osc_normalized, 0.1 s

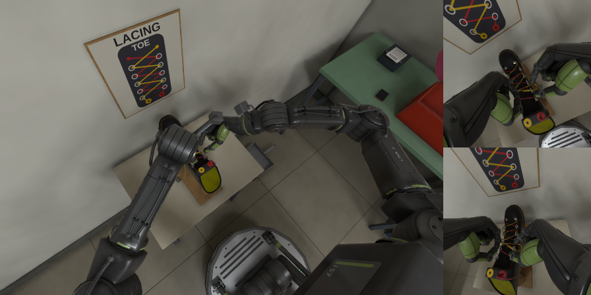R 528 -29 206, -7 77 -63, 95 -14 -28, 8, tips 15 30 124, 15 62 125, 7 44 74, -10 40 66, -21 39 59. L 520 24 200, -32 -17 -93, -95 1 32, 0, tips 17 -39 106, 20 -49 107, 6 -45 64, -10 -43 56, -22 -41 52. Base. Camera 314 153 800, 27 -34 -90, -62 -78 11

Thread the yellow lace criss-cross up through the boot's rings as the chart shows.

[0.003, 0.012, 0.009, -0.046, 0.099, 0.049, 0.88, 0.000, 0.000, 0.000, 0.000, 0.000, 0.000, 0.000, 0.000, 0.000, 0.000, 0.000, 0.000, 0.000, 0.000, 0.000, 0.000, 0.000, 0.000, 0.000, 0.000, 0.000, 1.00, -0.001, -0.004, -0.006, 0.000, 0.000, 0.000, 0.000, 0.000, 0.000, 0.000, 0.000, 0.000, 0.000, 0.000, 0.000, 0.000, 0.000, 0.000]
